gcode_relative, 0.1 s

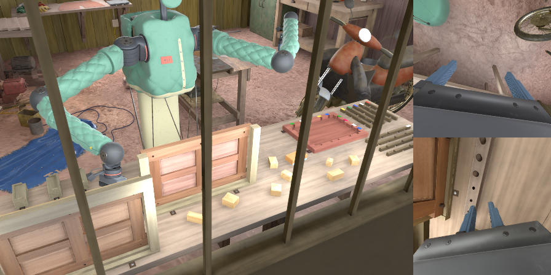R 857 -616 93, 28 -21 -94, -91 -38 -18, 28. L 247 766 284, 0 0 -100, 0 100 0, 110. Base. Camera 1906 -812 1038, -73 43 -54, 51 86 0

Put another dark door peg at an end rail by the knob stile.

T1 G91 G1 X5.9 Y-9.4 Z-2.0 A2.1 B1.7 C-3.0 S28.0
